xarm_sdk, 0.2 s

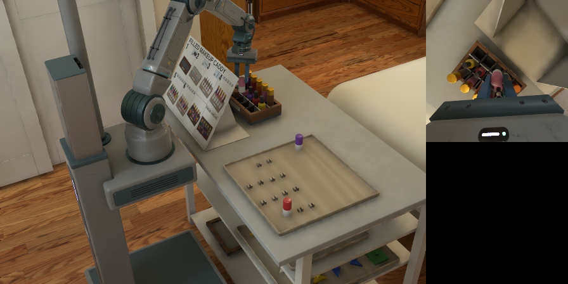R 535 256 146, -12 -13 -99, -75 66 0, 25. Camera -311 -1344 1161, 33 74 -59, 90 -44 -5
arm.set_servo_cartesian([534.7, 255.7, 145.9, 179.7, -9.8, -131.2])
arm.set_gripper_position(194)

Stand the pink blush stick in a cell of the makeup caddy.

arm.set_servo_cartesian([534.0, 255.5, 139.6, 179.7, -9.7, -131.2])
arm.set_gripper_position(117)
